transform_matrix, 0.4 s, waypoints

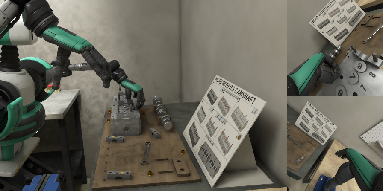R 351 -317 1214, 0 0 -100, 100 1 0, 96, tips 15 -12 123, 21 106 124, 4 106 125, -13 107 122, -28 104 102. L 484 277 962, 5 -2 -100, -94 34 -5, 4, tips 15 -36 124, 24 -53 126, 6 -58 125, -10 -43 56, -22 -42 51. Base. Camera 465 -941 1341, 5 97 -26, 100 -6 -5
right matrix: -0.009 1.000 0.005 0.351 1.000 0.009 -0.002 -0.317 -0.002 0.005 -1.000 1.214; gripper: 0.096; thumb: 0.015 -0.012 0.123; index: 0.021 0.106 0.124; middle: 0.004 0.106 0.125; ring: -0.013 0.107 0.122; little: -0.028 0.104 0.102
left matrix: -0.339 -0.940 0.048 0.484 -0.941 0.338 -0.017 0.277 0.000 -0.051 -0.999 0.962; gripper: 0.004; thumb: 0.015 -0.036 0.124; index: 0.024 -0.053 0.126; middle: 0.006 -0.058 0.125; ring: -0.010 -0.043 0.056; little: -0.022 -0.042 0.051
base: 0.000 0.000 0.000

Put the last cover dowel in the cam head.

right matrix: 0.000 1.000 -0.001 0.351 1.000 0.000 0.000 -0.317 0.000 -0.001 -1.000 1.215
left matrix: -0.328 -0.943 0.049 0.484 -0.945 0.328 -0.011 0.277 -0.006 -0.050 -0.999 0.997; gripper: 0.016; thumb: 0.015 -0.029 0.124; index: 0.024 -0.062 0.125; middle: 0.006 -0.064 0.125; ring: -0.010 -0.042 0.057; little: -0.021 -0.042 0.051
